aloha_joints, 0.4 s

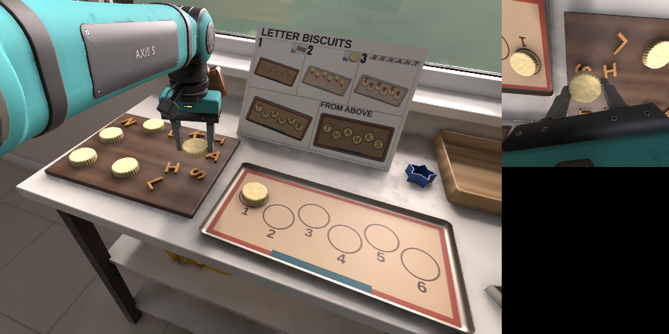R joints -9 -2 103 1 79 -8, 626 88 94, 0 1 -100, -28 96 1, 56. Camera 204 -164 448, 73 21 -65, 32 -95 4
[-0.151, -0.039, 1.794, 0.012, 1.384, -0.136, 0.51]

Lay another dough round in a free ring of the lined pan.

[0.058, -0.097, 1.857, -0.002, 1.380, -0.289, 0.48]
